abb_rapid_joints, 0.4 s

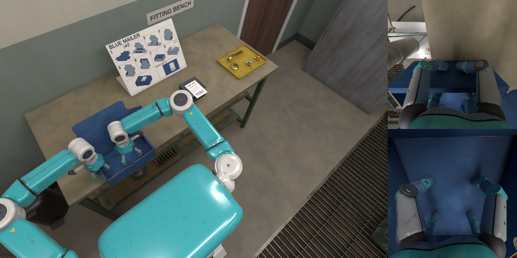R joints 99 30 -88 90 99 -76 -57, 449 -28 855, 0 1 -100, -70 71 1, 92, tips 0 -53 123, 51 0 123, 0 52 123, -51 0 123. L joints 96 45 -84 102 -83 80 121, 448 116 879, 1 0 -100, 70 72 1, 19, tips 0 19 120, 19 0 120, 0 -13 119, -13 0 119. Torso joints 353. Base. Camera -71 19 1820, 39 -35 -85, -63 -78 3
T_ROB_R: MoveAbsJ [99.1,29.9,-87.9,89.8,99.2,-76.1,-56.7], vmax, fine, tool0;
T_ROB_R: g_MoveTo 92.1;
T_ROB_R: Set_thumb [0.0,-53.0,123.1];
T_ROB_R: Set_index [51.1,0.0,123.0];
T_ROB_R: Set_middle [0.0,52.5,123.3];
T_ROB_R: Set_ring [-51.0,0.0,123.3];
T_ROB_L: MoveAbsJ [95.7,45.2,-83.7,101.8,-82.5,80.1,121.0], vmax, fine, tool0;
T_ROB_L: g_MoveTo 19.3;
T_ROB_L: Set_thumb [0.0,19.4,119.9];
T_ROB_L: Set_index [18.8,0.0,119.8];
T_ROB_L: Set_middle [0.0,-13.4,118.7];
T_ROB_L: Set_ring [-13.3,0.0,118.8];
Set_torso [353.3];
Set_base [0.0,0.0,0.0];

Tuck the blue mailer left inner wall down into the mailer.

T_ROB_R: MoveAbsJ [98.0,29.9,-88.7,90.2,98.1,-74.8,-56.5], vmax, fine, tool0;
T_ROB_R: g_MoveTo 91.8;
T_ROB_R: Set_thumb [0.0,-52.8,123.1];
T_ROB_R: Set_index [58.1,0.0,124.0];
T_ROB_R: Set_middle [0.0,52.4,123.4];
T_ROB_R: Set_ring [-58.4,0.0,123.3];
T_ROB_L: MoveAbsJ [98.4,46.4,-81.7,101.6,-79.2,83.0,120.3], vmax, fine, tool0;
T_ROB_L: g_MoveTo 62.6;
T_ROB_L: Set_thumb [0.0,37.9,122.9];
T_ROB_L: Set_index [37.7,0.0,122.8];
T_ROB_L: Set_middle [0.0,-37.4,122.9];
T_ROB_L: Set_ring [-37.4,0.0,122.9];
